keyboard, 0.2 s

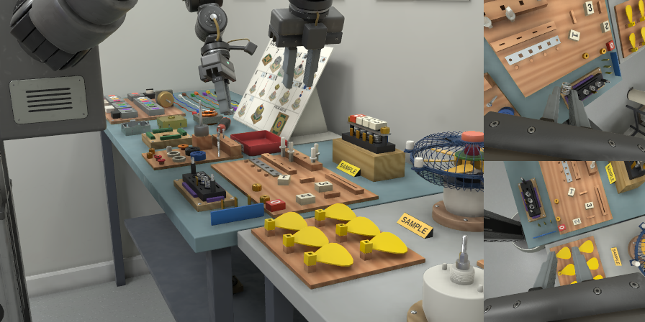R 92 149 991, -11 93 34, 95 0 30, 27. L -46 263 1332, 14 91 -40, -28 -35 -90, 16. Base. Camera 1274, -1 28 96, 100 3 0

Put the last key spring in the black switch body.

R> a11 r24 w41 i9 j3 L> d16 r10 s24 k2 e12 l7 x16
